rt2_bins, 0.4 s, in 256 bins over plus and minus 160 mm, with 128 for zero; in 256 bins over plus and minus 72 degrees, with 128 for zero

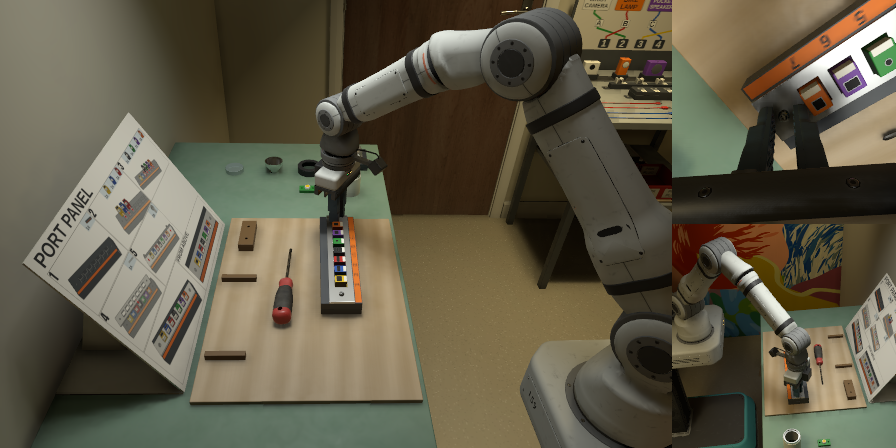R 465 -438 58, -1 0 -100, 51 86 0, 14. Base. Camera 529 409 674, -6 -80 -60, -100 5 3

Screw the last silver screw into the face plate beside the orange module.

0 127 128 128 128 128 189 222 128 128 128
